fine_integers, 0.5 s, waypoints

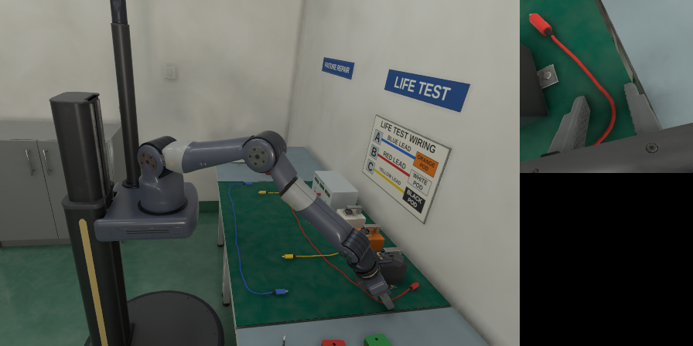R 709 -371 16, 59 -8 -80, -14 -99 0, 40. Base. Camera 184 -938 665, 19 89 -40, 98 -17 8
70868,-37136,1568,29300,-1990,9781,4024,0,0,0

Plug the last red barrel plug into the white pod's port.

70880,-37131,1553,29366,-1843,9765,24,6,7,3
